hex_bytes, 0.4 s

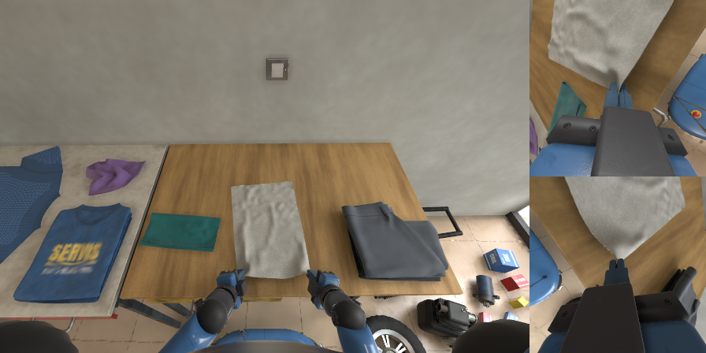R 156 818 231, -20 74 65, 23 -61 76, 2. L -82 816 231, 20 74 64, 22 60 -77, 5. Base. Head 0 52. Camera 1656, 0 78 62, 100 0 0

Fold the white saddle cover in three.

7E27327A0800800800FF27E38DD7AD800800800FBD800800800800800
